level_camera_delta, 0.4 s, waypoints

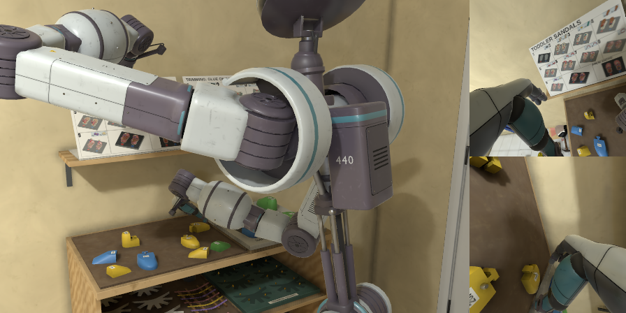R -152 617 1686, 51 74 44, -65 0 76, 55, tips 21 6 153, 21 110 155, 8 54 92. L -348 168 1349, 0 100 0, 77 0 -64, 119, tips 22 14 152, 30 -130 154, 6 -130 154. Camera 688, 0 22 98, 100 0 0

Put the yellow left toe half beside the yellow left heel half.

R501539499501498499477t500516500i501483500m500500500 L500500500
